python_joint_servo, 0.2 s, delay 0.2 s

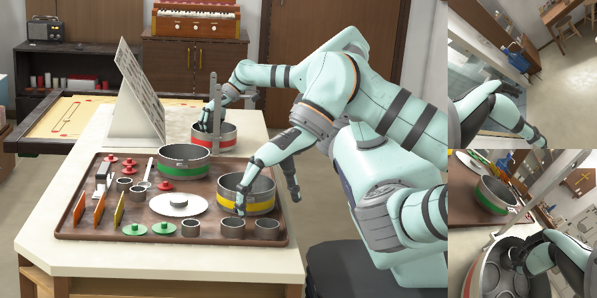R joints 118 129 -105 90 154 -66 -34, 461 -569 58, 10 6 -99, 90 41 12, 13, tips 13 27 104, 20 52 105, 6 52 106. L joints 87 137 -28 116 144 -109 84, 387 429 268, 0 1 -100, -87 -50 0, 81, tips 13 10 103, 18 -89 104, 3 -90 105. Torso joints 82. Base. Camera 485 1281 640, -3 -94 -33, -100 2 5
right.servo_j([2.061, 2.250, -1.826, 1.571, 2.695, -1.153, -0.598])
right.gripper.move(0.013)
right.move_thumb(0.013, 0.027, 0.104)
right.move_index(0.020, 0.052, 0.105)
right.move_middle(0.006, 0.052, 0.106)
left.servo_j([1.519, 2.394, -0.493, 2.029, 2.518, -1.911, 1.466])
left.gripper.move(0.081)
left.move_thumb(0.013, 0.010, 0.103)
left.move_index(0.018, -0.089, 0.104)
left.move_middle(0.003, -0.090, 0.105)
torso.move(0.082)
base.move(0.000, 0.000, 0.000)

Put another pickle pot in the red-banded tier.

right.servo_j([2.040, 2.159, -1.588, 1.514, 2.698, -1.346, -0.376])
right.gripper.move(0.014)
right.move_thumb(0.013, 0.026, 0.104)
left.servo_j([1.517, 2.392, -0.492, 2.028, 2.517, -1.911, 1.466])
